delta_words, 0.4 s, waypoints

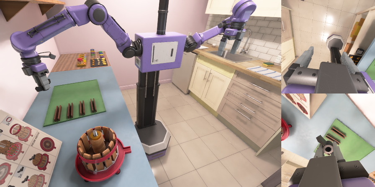R -490 340 561, 0 100 0, -92 0 39, 31. L 504 201 743, 0 100 0, -94 0 -34, 94. Base. Camera 1468, 1 56 83, 100 -2 0

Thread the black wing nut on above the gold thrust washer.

R right 0 tipaway 0 close 10 L right 0 B593500499
